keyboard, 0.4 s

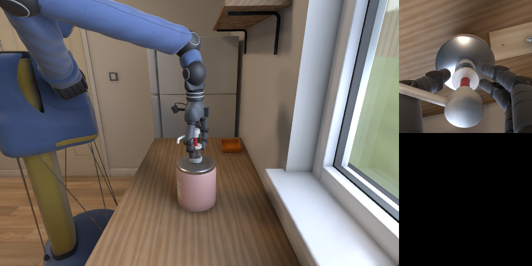R -18 323 731, -1 100 0, 32 0 95, 51, tips 0 -38 176, 15 36 178, -15 36 178. Base. Camera 548, 0 34 94, 100 1 0

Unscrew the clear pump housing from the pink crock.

> k1 e43
